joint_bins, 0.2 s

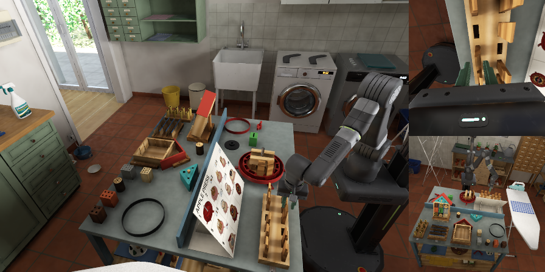R joints -43 40 84 0 57 -39, 477 301 147, 0 0 -100, 99 -14 0, 26. Torso joints 467. Base. Camera 720 960 979, 12 -80 -59, -99 -12 -4

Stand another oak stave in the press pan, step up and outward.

128 133 131 128 120 128 60 128 128 128 128
